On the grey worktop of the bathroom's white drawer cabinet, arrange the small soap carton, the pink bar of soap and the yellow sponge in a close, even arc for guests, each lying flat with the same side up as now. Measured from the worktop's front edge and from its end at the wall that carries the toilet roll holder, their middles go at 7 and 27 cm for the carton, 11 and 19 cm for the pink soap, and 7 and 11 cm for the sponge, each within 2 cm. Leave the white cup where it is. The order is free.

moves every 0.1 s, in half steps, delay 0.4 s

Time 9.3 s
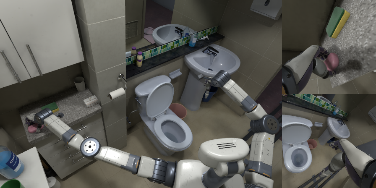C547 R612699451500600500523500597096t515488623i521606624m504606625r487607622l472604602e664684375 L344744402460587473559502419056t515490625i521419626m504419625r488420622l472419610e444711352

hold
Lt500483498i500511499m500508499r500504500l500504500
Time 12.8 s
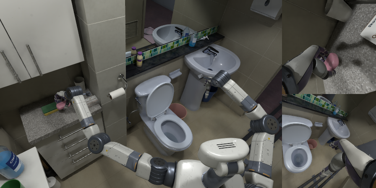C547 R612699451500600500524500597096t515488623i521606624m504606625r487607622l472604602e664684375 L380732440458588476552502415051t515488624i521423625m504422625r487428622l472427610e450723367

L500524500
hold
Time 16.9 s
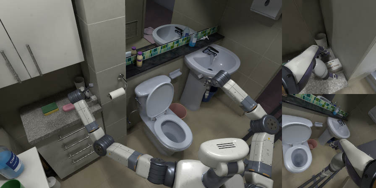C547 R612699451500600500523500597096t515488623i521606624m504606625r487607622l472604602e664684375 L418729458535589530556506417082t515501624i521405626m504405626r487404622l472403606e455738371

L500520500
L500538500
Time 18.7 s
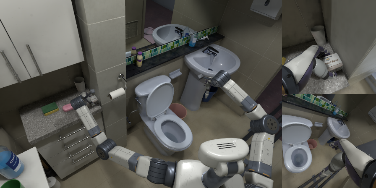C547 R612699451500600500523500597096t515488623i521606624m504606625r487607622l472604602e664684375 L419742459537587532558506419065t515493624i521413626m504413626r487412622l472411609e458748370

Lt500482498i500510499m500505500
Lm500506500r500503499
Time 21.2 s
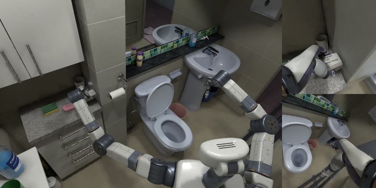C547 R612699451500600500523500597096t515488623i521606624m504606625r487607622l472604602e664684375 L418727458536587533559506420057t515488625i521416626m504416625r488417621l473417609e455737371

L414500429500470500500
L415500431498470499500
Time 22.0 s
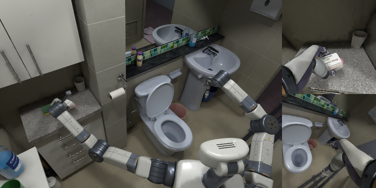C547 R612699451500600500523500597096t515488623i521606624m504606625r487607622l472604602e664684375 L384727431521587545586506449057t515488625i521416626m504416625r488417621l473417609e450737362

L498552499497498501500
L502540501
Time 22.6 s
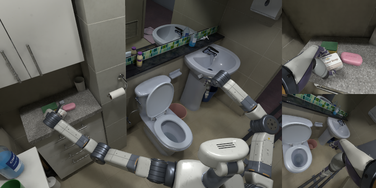C547 R612699451500600500523500597096t515488623i521606624m504606625r487607622l472604602e664684375 L374740423515587547591506459057t516488624i521416626m504416625r488417621l472417609e451743361

Lt500496500i500502500m500501500r500501500
Lt500501500i500499500m500499500r500499500l500499500
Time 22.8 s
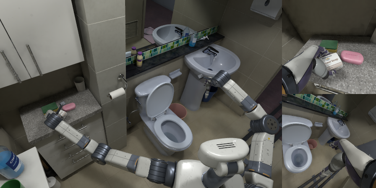C547 R612699451500600500523500597096t515488623i521606624m504606625r487607622l472604602e664684375 L374742423515587547591506460057t516488624i521416626m504416625r488417621l472417609e452745361

Lt500503500i500497500m500497500r500497500
Lt500504500i500495500m500495500r500494500l500494500
Lt499507500i500493500m500494500r500494500l500491499
Li500497500m500497500
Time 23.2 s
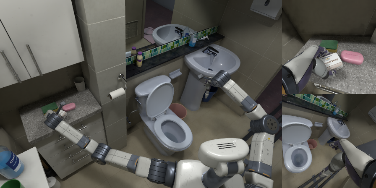C547 R612699451500600500523500597096t515488623i521606624m504606625r487607622l472604602e664684375 L374742423515587547591506460058t516489624i521416626m504416625r488417622l472418609e452745361

Lt499503500i499500500
Ll501500500
Li500501500
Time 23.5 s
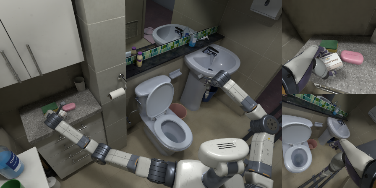C547 R612699451500600500523500597096t515488623i521606624m504606625r487607622l472604602e664684375 L374742423515587546591506460062t516491624i521414626m504414625r488415622l472416609e452745361

hold
hold
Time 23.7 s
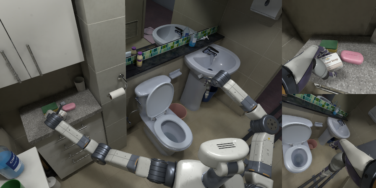C547 R612699451500600500523500597096t515488623i521606624m504606625r487607622l472604602e664684375 L374742423515587546591506460072t516496624i521409626m504410625r488410622l472408608e452745361

L500474500t500506500i500494500m500494500r500494500l500495498
L500446500
L496428505494504508500
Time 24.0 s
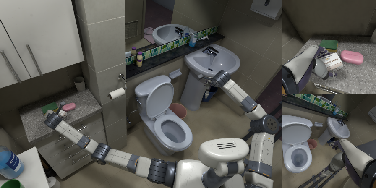C547 R612699451500600500523500597096t515488623i521606624m504606625r487607622l472604602e664684375 L374742423515587546591506460071t515496624i521410626m504410625r488410622l473408608e452745361

L492432512486508516500
L486456516479510522500
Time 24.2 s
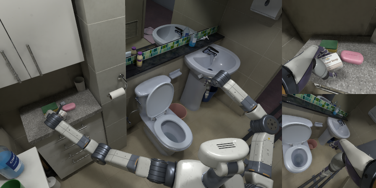C547 R612699451500600500523500597096t515488623i521606624m504606625r487607622l472604602e664684375 L374742423515587546591505460071t515496624i521410626m504410625r488410622l473408608e452745361

L485482519476512524500
L484500521475514526500
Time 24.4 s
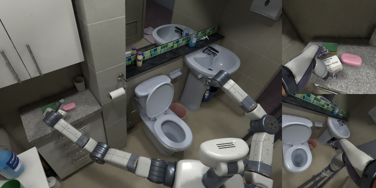C547 R612699451500600500523500597096t515488623i521606624m504606625r487607622l472604602e664684375 L374737423515587546591506460080t515501624i521406626m504406625r488406622l473405607e451742361

L484502521475514526500
L485500519475512526500
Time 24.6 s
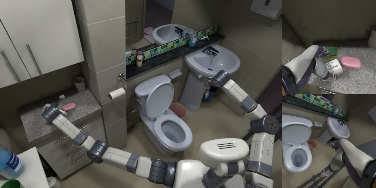C547 R612699451500600500524500597096t515488623i521606624m504606625r487607622l472604602e664684375 L373729424511591540589509456083t515502624i521405626m504405625r488404622l473404606e449735360

L487500520477512527500
L486500522476514529500e490436474
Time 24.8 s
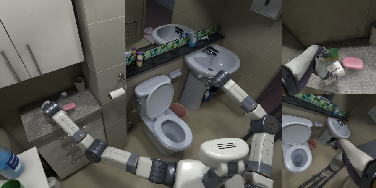C547 R612699451500600500523500597096t515488623i521606624m504606625r487607622l472604602e664684375 L371728426504595532586512451083t515502624i521405626m504405625r488404622l473404606e447730358

L484504521475514526500e492404468
L482502516475512526500e501400483
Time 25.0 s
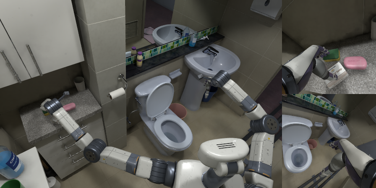C547 R612699451500600500523500597096t515488623i521606624m504606625r487607622l472604602e664684375 L369729427497597523583515446083t515502624i521405626m504405625r488404622l473404606e446726357

L485500515479510523500e512428508
L488502521479512523500e515454524
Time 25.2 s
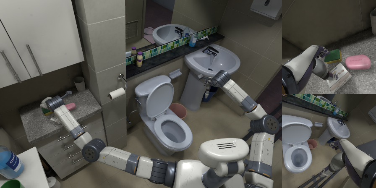C547 R612699451500600500523500597096t515488623i521606624m504606625r487607622l472604602e664684375 L367729429488598515579518441083t515502624i521405626m504405625r488404622l473404606e445722356

L488504523478512525500
L484504521477512527500
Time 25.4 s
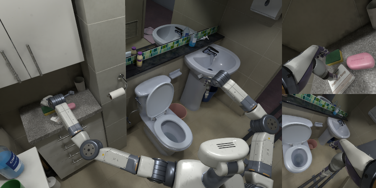C547 R612699451500600500523500597096t515488623i521606624m504606625r487607622l472604602e664684375 L365729430480598506574519436083t515502624i521405626m504405625r488404622l473404606e444713352

L485504519475512526500
L487502520475512526500
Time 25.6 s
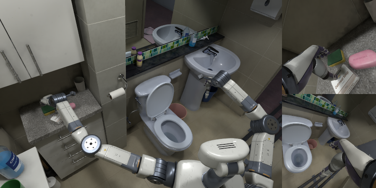C547 R612699450500600500524500597096t515488623i521606624m504606625r487607622l472604602e664684375 L363729431472596499570520431083t515502624i521405626m504405625r488404622l473404606e445705353

L487504518476512524500
L486504516479512523500
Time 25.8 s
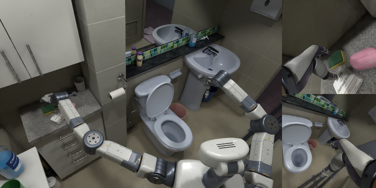C547 R612699451500600500523500597096t515488623i521606624m504606625r487607622l472604602e664684375 L362730433463593493565520427083t515502624i521405626m504405625r488404622l473404606e447701356

L487504514483510519500
L491504511486508516500
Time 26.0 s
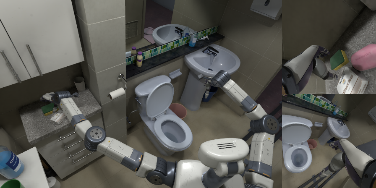C547 R612699451500600500523500597096t515488623i521606624m504606625r487607622l472604602e664684375 L360730435455588487560519423083t515502624i521405626m504405625r488404622l473404606e449699360

L493502510487506514500
L495502506491504509500
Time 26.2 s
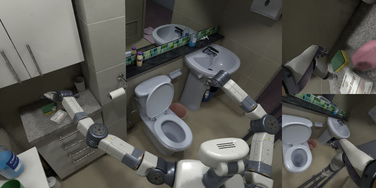C547 R612699451500600500524500597096t515488623i521606624m504606625r487607622l472604602e664684375 L359730436449584483557518419083t515502624i521405626m504405625r488404622l473404606e450699363

hold
hold
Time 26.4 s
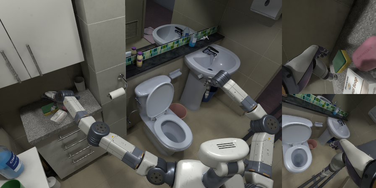C547 R612699451500600500523500597096t515488623i521606624m504606625r487607622l472604602e664684375 L357730438441578479552516416083t515502624i521405626m504405625r488404622l473404606e452699366

hold
hold
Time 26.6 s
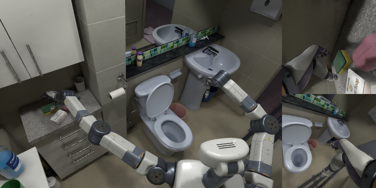C547 R612699451500600500523500597096t515488623i521606624m504606625r487607622l472604602e664684375 L356730439437574477549514414083t515502624i521405626m504405625r488404622l473404606e453699368

L497520501497502501500
L495540502
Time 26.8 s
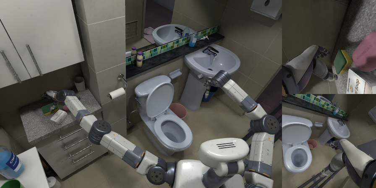C547 R612699451500600500523500597096t515488623i521606624m504606625r487607622l472604602e664684375 L356730439437574476549514414083t515502624i521405626m504405625r488404622l473404606e453700369

L492552503497502501500
L493548506498502499500
L494538504497502501500
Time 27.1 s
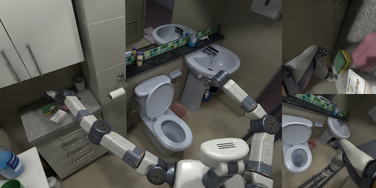C547 R612699451500600500523500597096t515488623i521606624m504606625r487607622l472604602e664684375 L356730439437574476549514414083t515502624i521405626m504405625r488404622l473404606e453700369

L497530503
L497518501
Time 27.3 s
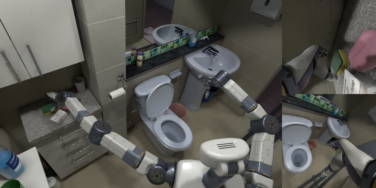C547 R612699451500600500523500597096t515488623i521606624m504606625r487607622l472604602e664684375 L355735439436573476548513413083t515502624i521405626m504405625r488404622l473404606e453701369

hold
hold
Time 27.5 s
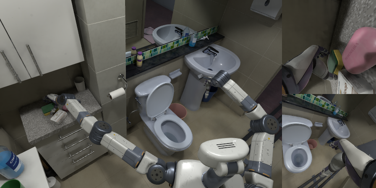C547 R612699451500600500523500597096t515488623i521606624m504606625r487607622l472604602e664684375 L354740439436573476548513413083t515502624i521405626m504405625r488404622l473404606e453704371

hold
Lt500488500i500510500m500512500r500512500l500507503
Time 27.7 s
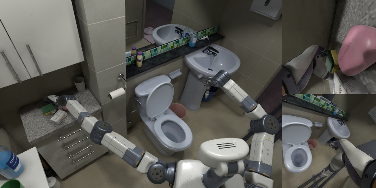C547 R612699451500600500523500597096t515488623i521606624m504606625r487607622l472604602e664684375 L354742440436573476547512413083t515502624i521405626m504405625r488404622l473404606e454705372

hold
Lt500489500i500510500m500512500r500512500l500508502
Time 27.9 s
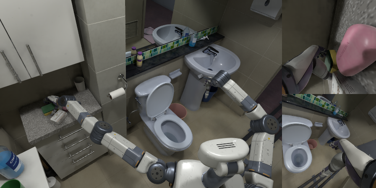C547 R612699451500600500523500597096t515488623i521606624m504606625r487607622l472604602e664684375 L354743440436573476547513413083t515502624i521405626m504405625r488404622l473404606e454706372

Lt500491500i500509500l500511501
Lt500496500i500503500m500505500r500505500l500504500
Li500504500m500505500l500504500
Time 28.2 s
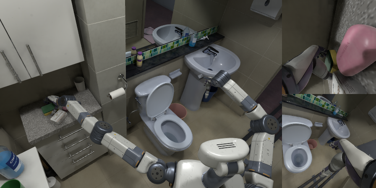C547 R612699451500600500523500597096t515488623i521606624m504606625r487607622l472604602e664684375 L354743440436573476547513413079t515500625i521406626m504407625r488406622l473405607e454706372

Lt500496500i500504500l500502500
Li500503500
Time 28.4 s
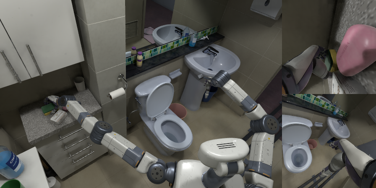C547 R612699451500600500523500597096t515488623i521606624m504606625r487607622l472604602e664684375 L354743440436573476547512413063t515492624i521414626m504415625r488416622l473411609e454706372

Li500504500
Lt500495500
